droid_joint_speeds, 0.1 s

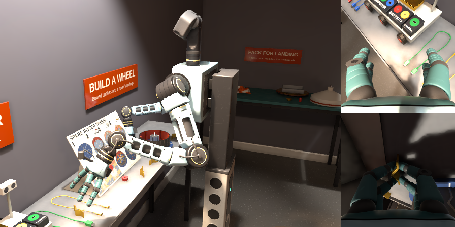R joints 33 22 -46 72 63 -88 113, 439 -106 24, -26 33 -91, 6 -93 -36, 0, tips 19 -9 129, 19 6 130, -19 8 130, -19 -7 130. L joints -33 11 48 132 11 -75 106, 270 582 175, 33 58 -74, 74 -65 -17, 112, tips 19 66 131, 19 -66 131, -19 -66 131, -19 66 131. Torso joints 796. Base. Camera -326 1339 762, 32 -90 -30, -94 -34 2

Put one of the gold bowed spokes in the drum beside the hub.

[0.02, 0.16, 0.10, 0.30, 0.10, -0.21, 0.12, 1.00, -0.004, -0.010, 0.007, 0.000, 0.012, 0.008, 0.000, 0.013, 0.009, 0.000, -0.010, 0.008, 0.00, 0.00, 0.00, 0.00, 0.00, 0.00, 0.00, 0.00, 0.000, 0.000, 0.000, 0.000, 0.000, 0.000, 0.000, 0.000, 0.000, 0.000, 0.000, 0.000, 0.000, 0.000, 0.000, 0.00]
